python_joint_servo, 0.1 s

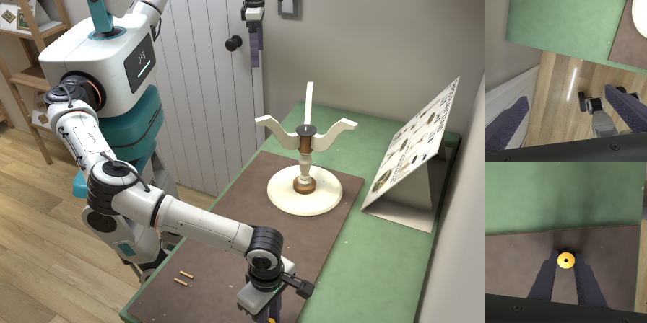R joints 84 53 -108 50 -78 71 -150, 532 -520 828, 0 0 -100, -56 -83 0, 27. L joints -30 135 35 102 127 -79 34, 432 297 1098, 0 0 -100, 0 -100 0, 128. Torso joints 384. Base. Camera 598 -972 1652, -15 77 -62, 99 14 -8
right.servo_j([1.468, 0.921, -1.882, 0.865, -1.360, 1.236, -2.625])
right.gripper.move(0.027)
left.servo_j([-0.516, 2.363, 0.615, 1.788, 2.219, -1.387, 0.598])
left.gripper.move(0.128)
torso.move(0.384)
base.move(0.000, 0.000, 0.000)

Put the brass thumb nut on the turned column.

right.servo_j([1.479, 0.927, -1.882, 0.876, -1.364, 1.246, -2.621])
right.gripper.move(0.000)
